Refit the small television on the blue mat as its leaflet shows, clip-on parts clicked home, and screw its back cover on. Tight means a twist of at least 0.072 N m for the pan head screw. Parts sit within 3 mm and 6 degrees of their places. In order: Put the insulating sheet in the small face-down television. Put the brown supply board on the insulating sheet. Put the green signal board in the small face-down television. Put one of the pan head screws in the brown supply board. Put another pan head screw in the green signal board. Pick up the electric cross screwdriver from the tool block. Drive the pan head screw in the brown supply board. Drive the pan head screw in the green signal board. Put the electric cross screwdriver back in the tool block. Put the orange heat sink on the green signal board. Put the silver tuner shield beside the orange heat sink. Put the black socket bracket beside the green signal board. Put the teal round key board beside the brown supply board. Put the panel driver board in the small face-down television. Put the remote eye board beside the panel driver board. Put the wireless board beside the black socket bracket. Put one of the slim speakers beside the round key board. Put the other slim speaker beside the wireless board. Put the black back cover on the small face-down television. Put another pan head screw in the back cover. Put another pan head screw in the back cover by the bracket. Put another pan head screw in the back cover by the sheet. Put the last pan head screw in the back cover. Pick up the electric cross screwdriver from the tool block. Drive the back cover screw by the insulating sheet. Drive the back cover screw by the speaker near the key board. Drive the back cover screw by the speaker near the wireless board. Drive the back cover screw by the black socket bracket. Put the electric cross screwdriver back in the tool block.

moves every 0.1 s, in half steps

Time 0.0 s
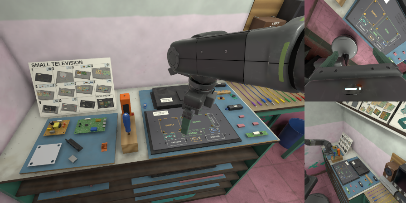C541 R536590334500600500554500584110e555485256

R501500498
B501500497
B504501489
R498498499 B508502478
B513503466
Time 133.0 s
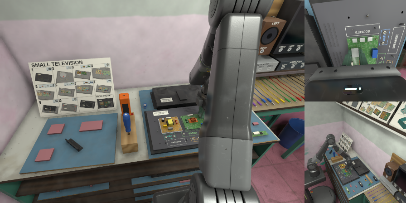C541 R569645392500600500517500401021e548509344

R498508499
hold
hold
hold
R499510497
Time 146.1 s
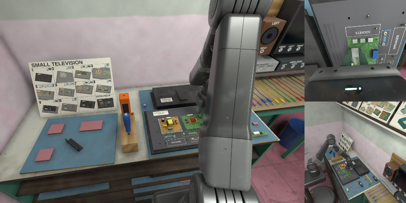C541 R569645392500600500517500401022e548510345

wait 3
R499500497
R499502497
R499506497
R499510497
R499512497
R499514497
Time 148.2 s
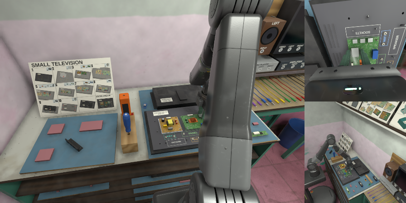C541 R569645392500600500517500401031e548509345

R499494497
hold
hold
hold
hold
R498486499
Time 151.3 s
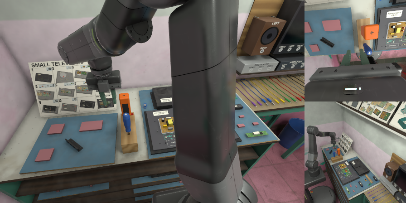C541 R459599362501600500598499519027e511491300

R420558480499462502500
R421562481499462502500
R424562480499464502500
R422562479501464503500
R422562479502462501500
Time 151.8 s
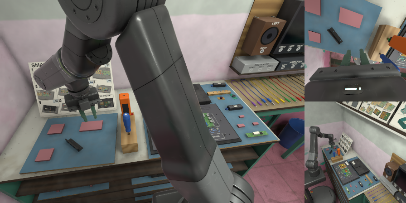C541 R438616356500600500586500552027e493500305

R422562479500462500500
R424562480499462502500
R424560480499464502500
R427560478499464502500
R430560480501466503500
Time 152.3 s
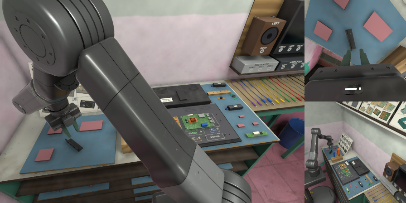C541 R416633350501600500563500578027e474513307

R448554485502476501500
R475542492500488500500
R493530497499496502500
R500516500
R503508499
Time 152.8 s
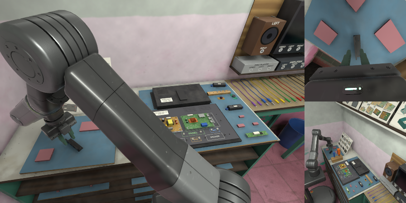C541 R411642349500600500556500583027e466521307

R503502499
hold
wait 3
R503498499
R504496500
hold
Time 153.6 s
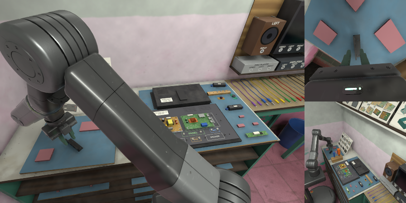C541 R411642349500600500556500583027e466521308

hold
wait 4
R502516496
R502532496
R503532497
R503524499
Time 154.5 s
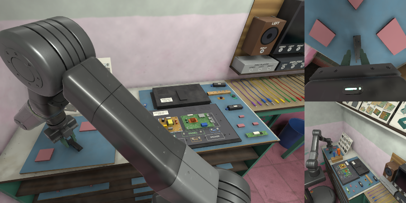C541 R411648348500600500556500583027e464523308

R503512499
hold
hold
R503498499500500500473
hold
hold
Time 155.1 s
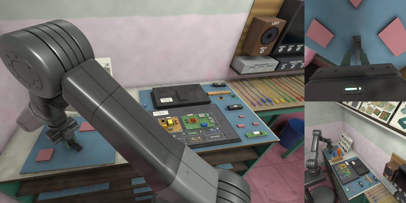C541 R411649348500600500556500583023e463525309

hold
hold
hold
R501494498
R501474498
R503450499
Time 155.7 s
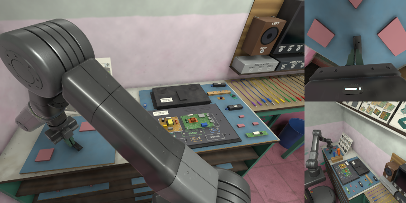C541 R411647348500600500556500583004e464523308

R508428501
R516418502500502500500
R536416506500506500500
R559418509500508500500
R575420513500510500500
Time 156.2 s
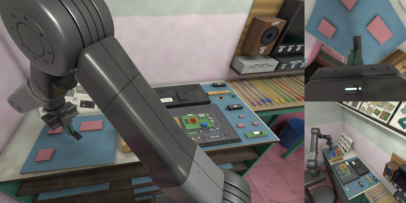C541 R419627350500600500559500581004e476510305

R580424516500512500500
R580426516501514498500
R580426516501514498500
R582426516501512498500
R583428515500512500500
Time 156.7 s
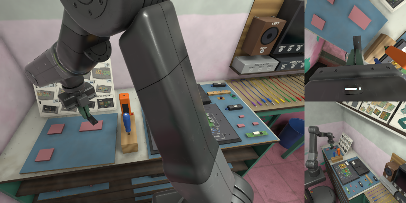C541 R440607355500600500568500573004e497497302

R581428514500512500500
R583430515498512499500
R590440518499514497500
R597452521501514498500
R602470520500512500500
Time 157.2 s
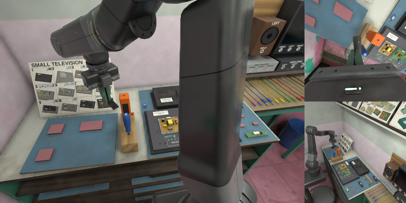C541 R463590360500600500576500565004e515489296

R606486520500512500500
R606502522501514498500
R606514522501514498500
R604526521501512498500
R602534520501512498500
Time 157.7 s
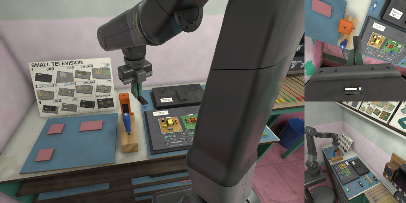C541 R491591367500600500584500555004e526487294

R600540520501512498500
R599544521500512500500
R597546521500512500500
R597546521501514498500
R598544519501514498500
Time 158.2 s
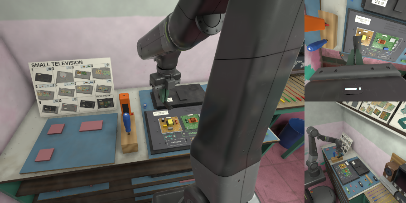C541 R518603373499600499590501544004e530488301

R598544519501512498500
R599544521501512498500
R599544521501512498500
R597546521501512498500
R597546521503512499500
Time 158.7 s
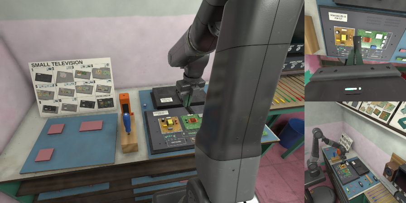C541 R544615378500600499594501534004e536491314

R597544521503512499500
R597544521501514498500
R597544521501514498500
R597544521501512498500
R594542519501512498500
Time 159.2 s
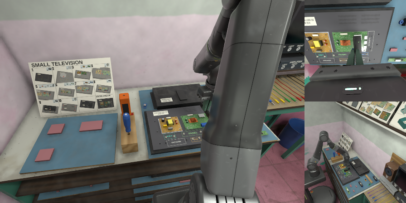C541 R571627385499600500598501522004e547498329

R584542517501510498500
R554538511501506498500
R524532505
R504522500
R499514497
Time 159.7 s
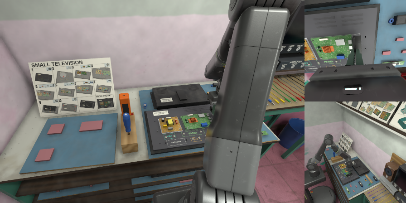C541 R583636388500600500599500517004e555505338

hold
R498500499
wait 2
R499498497
hold
R497498497
hold
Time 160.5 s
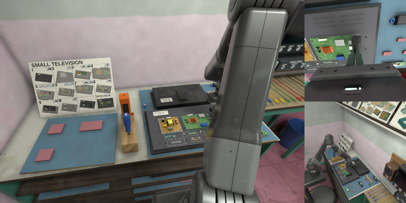C541 R583637388500600500599500517004e555505338

R497498497
hold
hold
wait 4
R499510497
R499522497
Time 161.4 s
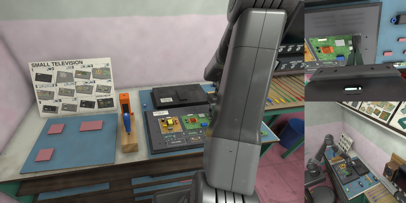C541 R583639387500600500599500517004e555506339

R499522497
R499516497
R499512497
R499510497
R499510497
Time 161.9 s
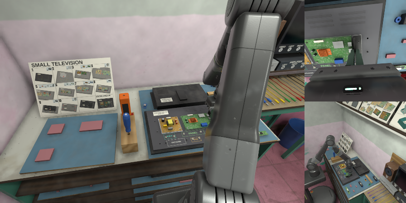C541 R583643387500600500599500517004e556508342

R499510497
hold
hold
R499500497500500500532
hold
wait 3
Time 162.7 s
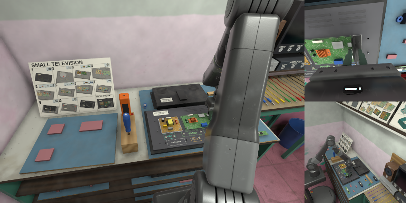C541 R583645387500600500599500517030e556509343

hold
hold
hold
R498496499
R497476501
R494458508
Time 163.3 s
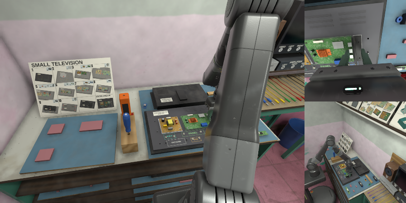C541 R583643388500600500599500517036e556508342

R478460537
R462474566500498500500
R452488584500496500500
R448496589500496500500
R447500591500496500500
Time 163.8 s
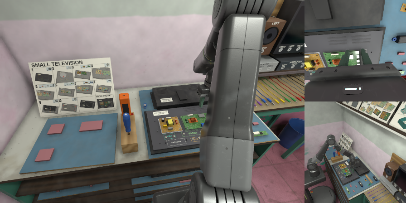C541 R573637405500600500598500519036e549511346

R447498591502496501500
R450498590502496501500
R452498584
R462498566500498500500
R473498545
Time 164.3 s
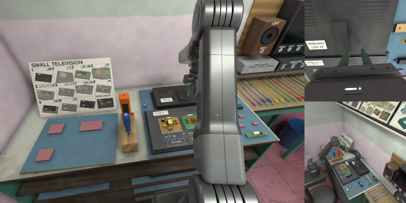C541 R560637428500600499598500522036e542521357

R486498523502498501500
hold
hold
hold
hold
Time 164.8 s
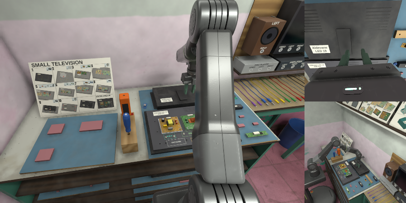C541 R558637431500600500597500523036e541523358

B500494500
B500483499
B500471499
B499460498
B499451498
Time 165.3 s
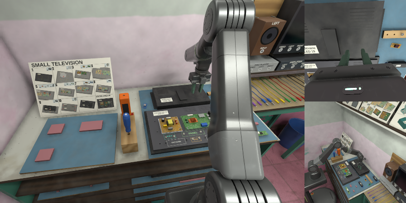C541 R572637433500600500597500523036e552523360

B499443498
B499438498
B499435498
B499435498
B499437498
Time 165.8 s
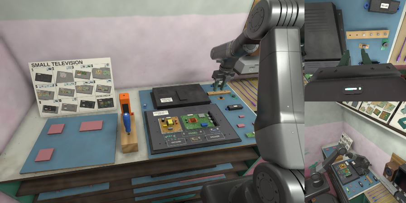C541 R607637439500600500598500522036e586523366

B499441497
B500447498
B500456498
B499466499
B499477499
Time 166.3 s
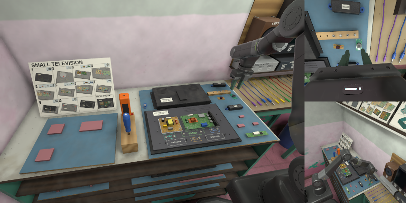C541 R632637443500600500598500521036e613523370

B500488500
hold
hold
hold
hold
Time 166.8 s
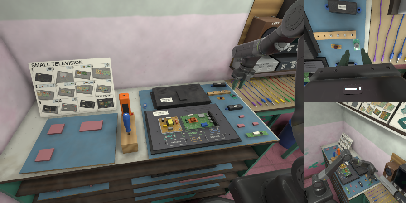C541 R634637443500600500598500521036e616523371

hold
hold
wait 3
R501520498
R503542499
R506556500
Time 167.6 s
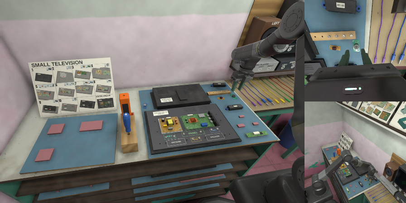C541 R634641443500600500598500521036e616525373

R507558499
R503546497
R501530498
R499512497
hold
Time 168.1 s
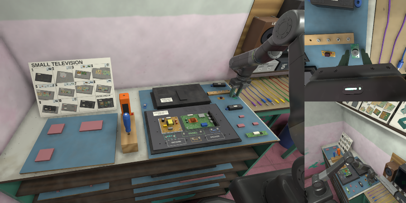C541 R635652443500600500598500521036e617531377

hold
hold
R500498500500502500464
hold
hold
R499498497
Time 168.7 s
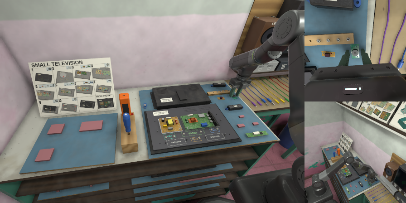C541 R635652443500600500598500520026e617531377

hold
hold
R499494497
R499474497
R497450497
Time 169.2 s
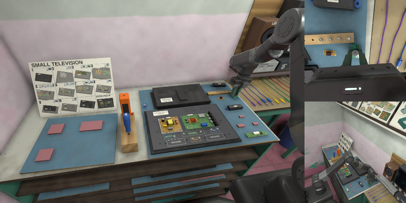C541 R635649443500600500598500520020e617530376

R490430492500504500500
R475424481500510500500
R447446461500520500500
R421476444500530500500
R410494435500536500500
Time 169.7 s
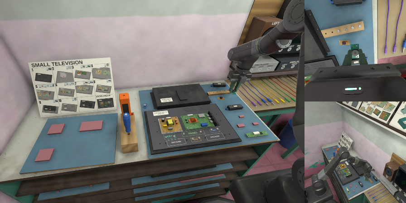C541 R622636434500600500600500503020e611517366

R408498434500538500500
R408498434500538500500
R408498434499538502500
R409498432499538502500
R409498432499538502500
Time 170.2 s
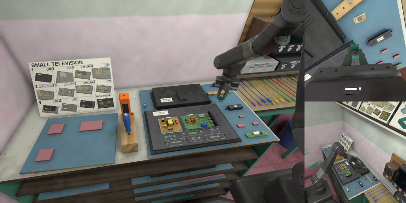C541 R598636415500600500594500467020e598509355

R408498434500536500500
R408500434500536500500
R409500432499538502500
R409498432499538502500
R411498433499538502500
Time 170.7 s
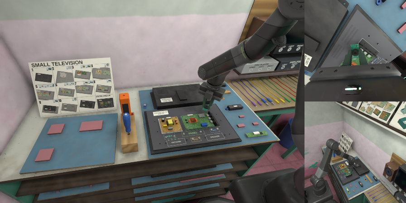C541 R573636397501600500577500437020e585504343

R410500435499538502500
R410498435499538502500
R409498432500538500500
R409498432500538500500
R410500435499538502500
